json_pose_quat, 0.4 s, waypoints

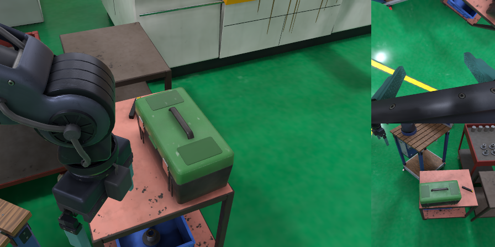R 626 216 1131, 0 0 -100, 0 100 0, 110. Camera 833 8 1579, -26 68 -69, 92 38 2
{"arm": {"position": [0.626, 0.216, 1.131], "rotation": [0.000, 0.000, 1.000, 0.000], "gripper": 0.110}}

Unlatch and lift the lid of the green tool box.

{"arm": {"position": [0.625, 0.275, 1.087], "rotation": [0.033, 0.024, 0.998, 0.036], "gripper": 0.104}}
